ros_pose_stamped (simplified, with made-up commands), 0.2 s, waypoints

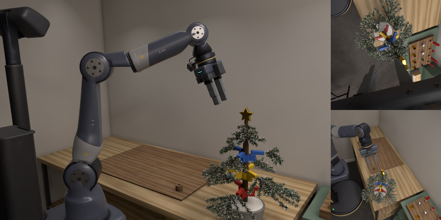R 361 -365 451, 14 -31 -94, 99 0 14, 38. Base. Camera -466 -814 590, 76 63 -18, 63 -77 -4
pose: {position: {x: 0.3609, y: -0.3650, z: 0.4509}, orientation: {x: 0.703, y: 0.690, z: -0.060, w: 0.162}}
gripper: {position: 0.0382}
base: {forward: 0.0000, left: 0.0000, turn_left: 0.000}

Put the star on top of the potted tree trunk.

pose: {position: {x: 0.3356, y: -0.3340, z: 0.4509}, orientation: {x: 0.703, y: 0.690, z: -0.054, w: 0.163}}
base: {forward: 0.0001, left: 0.0001, turn_left: 0.000}
